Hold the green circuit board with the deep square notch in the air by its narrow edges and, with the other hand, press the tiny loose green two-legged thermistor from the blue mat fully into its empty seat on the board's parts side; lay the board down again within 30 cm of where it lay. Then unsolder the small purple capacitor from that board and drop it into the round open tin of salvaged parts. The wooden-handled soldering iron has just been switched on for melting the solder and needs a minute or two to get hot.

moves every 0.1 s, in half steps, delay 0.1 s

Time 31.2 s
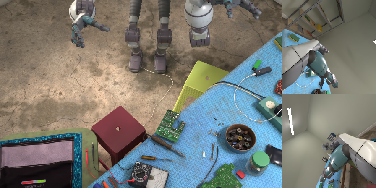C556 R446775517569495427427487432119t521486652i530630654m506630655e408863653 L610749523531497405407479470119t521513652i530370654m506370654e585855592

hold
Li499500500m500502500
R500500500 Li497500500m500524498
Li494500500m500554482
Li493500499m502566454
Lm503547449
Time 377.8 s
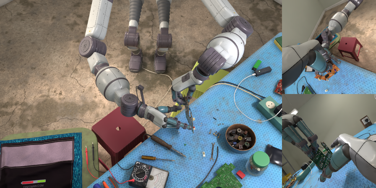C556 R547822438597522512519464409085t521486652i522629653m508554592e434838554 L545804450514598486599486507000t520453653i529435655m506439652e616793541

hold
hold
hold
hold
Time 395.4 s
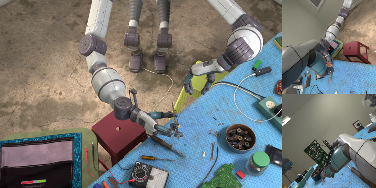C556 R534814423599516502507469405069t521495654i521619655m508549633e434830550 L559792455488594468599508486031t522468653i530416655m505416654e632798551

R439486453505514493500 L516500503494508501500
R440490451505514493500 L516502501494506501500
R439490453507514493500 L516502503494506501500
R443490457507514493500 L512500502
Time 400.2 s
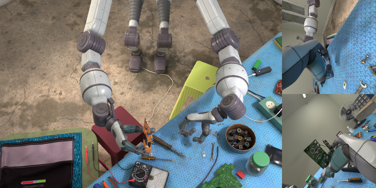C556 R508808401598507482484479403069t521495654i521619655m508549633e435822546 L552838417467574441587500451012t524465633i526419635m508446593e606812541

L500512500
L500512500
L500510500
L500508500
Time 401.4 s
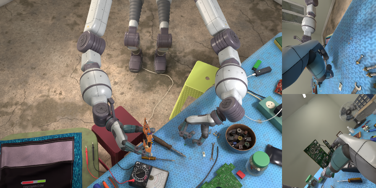C556 R508808401598507482484479403069t521495654i521619655m508549633e435822546 L551842417467574441588500452012t524465633i526419635m508446593e605814541

L490512498500496500500
L492508499
L494506499
hold
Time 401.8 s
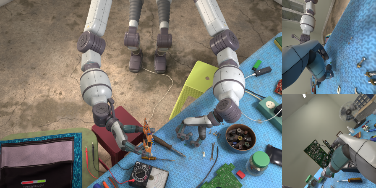C556 R508808401598507482484479403069t521495654i521619655m508549633e435822546 L549845417469574441589500454012t524465633i526419635m508446593e604816541

L498502500
hold
hold
hold
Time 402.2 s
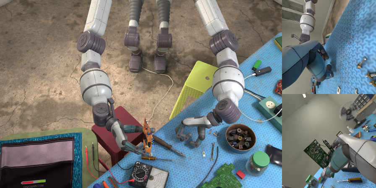C556 R508808401598507482484479403069t521495654i521619655m508549633e435822546 L549845417469574441589500454012t524465633i526419635m508446593e604816541

L500502500
L500506500
L500510500
L500510500
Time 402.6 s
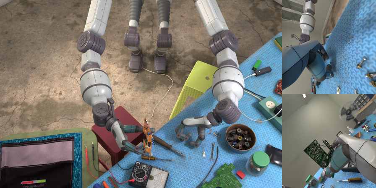C556 R508808401598507482484479403069t521495654i521619655m508549633e435822546 L549846417469574441589500454012t524465633i526419635m508446593e604816541

L500510500
L500510500
L500500500
hold
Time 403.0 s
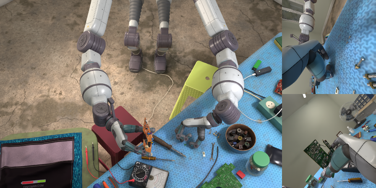C556 R508808401598507482484479403069t521495654i521619655m508549633e435822546 L549847417469574441589500454012t524465633i526419635m508446593e604817541

hold
hold
hold
hold
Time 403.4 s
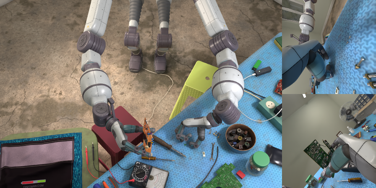C556 R508808401598507482484479403069t521495654i521619655m508549633e435822546 L549847417469574441589500454012t524465633i526419635m508446593e604816541

L500498500
L498496500
L494494497
L491496496
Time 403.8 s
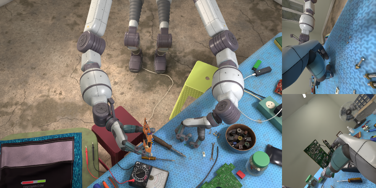C556 R508808401598507482484479403069t521495654i521619655m508549633e435822546 L549846416469574441589500454012t524465633i526419635m508446593e604816541

L492500497
hold
hold
L502500500
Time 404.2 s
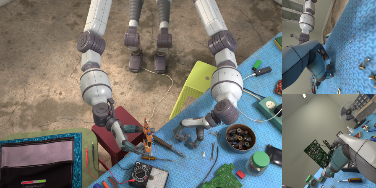C556 R508808401598507482484479403069t521495654i521619655m508549633e435822546 L547846416469574441589500453012t524465633i526419635m508446593e603816541

hold
hold
hold
L500502500
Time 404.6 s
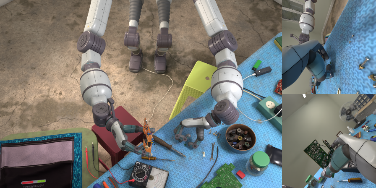C556 R508808401598507482484479403069t521495654i521619655m508549633e435822546 L548846416469574441589500454012t524465633i526419635m508446593e603816541

L500506500
L500506500
L500506500
L500500500
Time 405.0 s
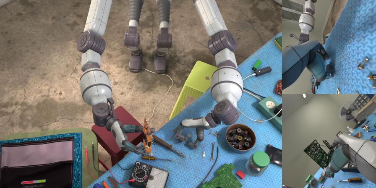C556 R508808401598507482484479403069t521495654i521619655m508549633e435822546 L547847416469574441589500454012t524465633i526419635m508446593e603816541

hold
hold
hold
hold
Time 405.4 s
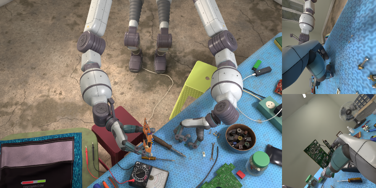C556 R508808401598507482484479403069t521495654i521619655m508549633e435822546 L547847416469574441589500454012t524465633i526419635m508446593e603816541

hold
Lt500497500i500503500
Lt500495500i501505500
hold
